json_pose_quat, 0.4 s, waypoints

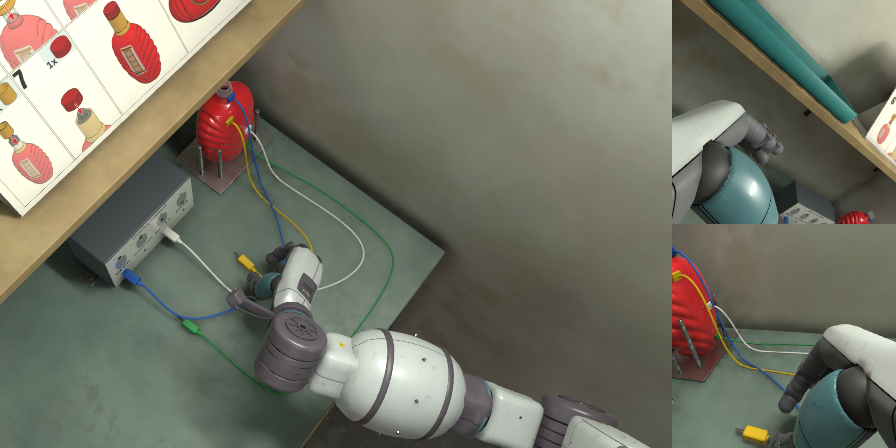R 525 -474 852, 54 -18 -83, -31 -95 0, 12, tips 21 35 153, 23 81 155, 9 54 93. L 602 2 1156, -10 -96 -27, -99 7 11, 119, tips 21 13 152, 30 -130 154, 6 -130 154. Camera 385 -58 2073, 5 -40 -91, -92 -37 12
{"right": {"position": [0.525, -0.474, 0.852], "rotation": [0.046, 0.943, -0.153, 0.292], "gripper": 0.012, "thumb": [0.021, 0.035, 0.153], "index": [0.023, 0.081, 0.155], "middle": [0.009, 0.054, 0.093]}, "left": {"position": [0.602, 0.002, 1.156], "rotation": [0.469, 0.566, -0.562, 0.378], "gripper": 0.119, "thumb": [0.021, 0.013, 0.152], "index": [0.030, -0.130, 0.154], "middle": [0.006, -0.130, 0.154]}}

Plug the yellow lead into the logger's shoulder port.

{"right": {"position": [0.554, -0.479, 0.820], "rotation": [0.061, 0.935, -0.195, 0.289], "index": [0.023, 0.082, 0.154]}, "left": {"position": [0.602, 0.002, 1.155]}}
